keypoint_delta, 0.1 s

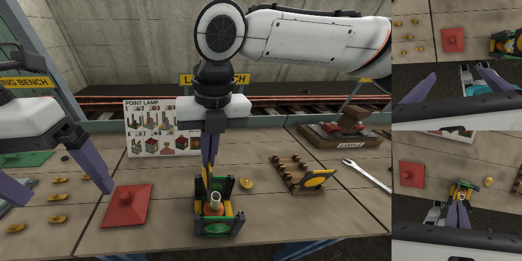R 31 261 217, 1 100 0, 100 -1 9, 3. L -233 228 121, 0 100 0, 99 0 15, 128. Base. Head -9 37. Camera 544, 0 61 80, 100 0 0

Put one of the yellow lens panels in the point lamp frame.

R477503488502499502493499498 L500500500501500500501500500 B500500500 E500500
